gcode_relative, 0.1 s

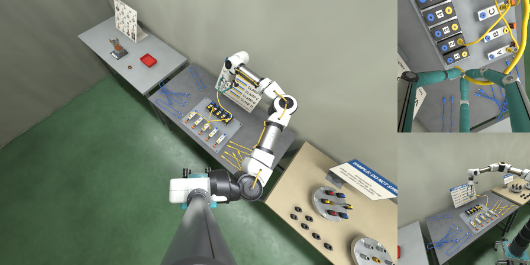R 689 -194 289, -1 26 -97, 8 96 26, 5, tips 0 -12 199, 6 5 200, -5 4 199. Base. Head -2 69. Camera 34 -11 1144, 36 -1 -93, -4 -100 0

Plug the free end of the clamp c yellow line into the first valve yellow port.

G91 G1 X1.9 Y15.2 Z-4.4 A2.4 B0.8 C-2.6 S4.9
